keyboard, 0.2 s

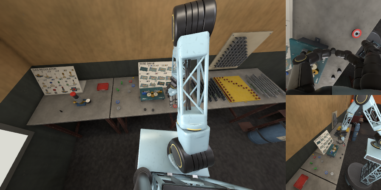R 265 828 544, -2 100 5, 38 6 -92, 10, tips 0 -18 158, 30 95 176, 0 15 161, -30 98 175. Base. Camera 1772, 0 83 56, 100 0 0

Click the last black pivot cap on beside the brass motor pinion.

> a40 r8 w7 e5 x10 ring 0 -2 1
